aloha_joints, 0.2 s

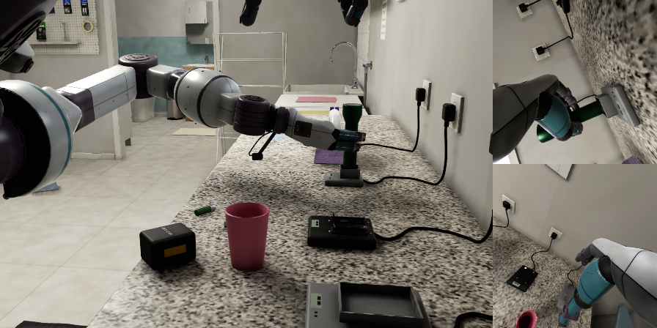R joints 158 27 -73 93 -94 104 -115, 693 -6 397, 0 0 -100, 100 0 0, 119, tips 21 -14 152, 30 130 154, 6 130 155. L joints 1 103 31 121 11 -43 12, 797 494 112, 71 67 -22, -69 72 0, 26, tips 21 -35 153, 30 -81 154, 6 -82 154. Torso joints 274. Camera 725 -713 370, -15 96 -26, 99 15 -1
[0.025, 1.804, 0.537, 2.120, 0.190, -0.757, 0.204, 0.22, 0.021, -0.035, 0.153, 0.030, -0.081, 0.154, 0.006, -0.082, 0.154, 2.755, 0.475, -1.277, 1.631, -1.646, 1.823, -2.009, 1.00, 0.021, -0.014, 0.152, 0.030, 0.130, 0.154, 0.006, 0.130, 0.155, 0.274]

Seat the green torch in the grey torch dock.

[-0.009, 1.801, 0.538, 2.121, 0.140, -0.760, 0.240, 0.10, 0.023, -0.059, 0.146, 0.030, -0.065, 0.149, 0.006, -0.073, 0.151, 2.755, 0.476, -1.277, 1.631, -1.645, 1.824, -2.008, 1.00, 0.021, -0.014, 0.152, 0.030, 0.130, 0.154, 0.006, 0.130, 0.155, 0.274]
